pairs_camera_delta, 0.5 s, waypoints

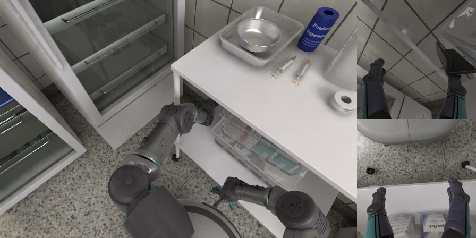R 174 319 777, 0 52 85, -71 -60 37, 83, tips 0 -50 96, 8 49 97, -8 49 97. L 190 -132 853, 51 -73 45, 55 68 48, 83, tips 0 50 96, 8 -49 97, -8 -49 97. Camera 1277, 0 -52 -85

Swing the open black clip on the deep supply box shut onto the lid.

L: position x=+12 y=-6 z=-24 rotation rx=+0.0 ry=+0.0 rz=+0.0 thumb thumb_x=+0 thumb_y=+0 thumb_z=+0
